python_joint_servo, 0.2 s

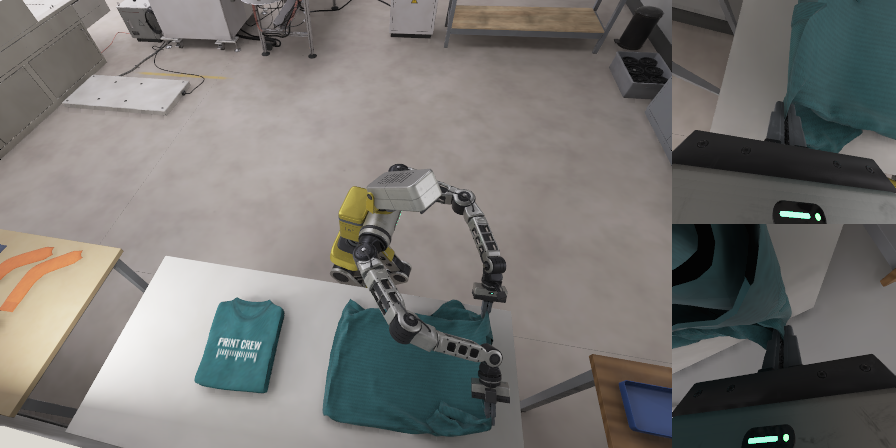R joints 102 50 -122 66 -130 73 -64, 587 -562 105, 28 -76 -59, 96 17 23, 3. L joints 95 -11 -99 51 -69 52 -23, 523 -211 105, 14 -56 -82, -98 -18 -4, 3. Torso joints 321. Base. Camera 248 -843 1391, -26 53 -81, 93 37 -6
right.servo_j([1.782, 0.868, -2.134, 1.144, -2.262, 1.267, -1.123])
right.gripper.move(0.003)
left.servo_j([1.653, -0.187, -1.723, 0.892, -1.212, 0.900, -0.405])
left.gripper.move(0.003)
torso.move(0.321)
base.move(0.000, 0.000, 0.000)

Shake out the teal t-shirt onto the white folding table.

right.servo_j([1.732, 0.803, -2.128, 1.044, -2.250, 1.236, -1.134])
right.gripper.move(0.001)
left.servo_j([1.605, -0.203, -1.698, 0.802, -1.191, 0.907, -0.495])
left.gripper.move(0.000)
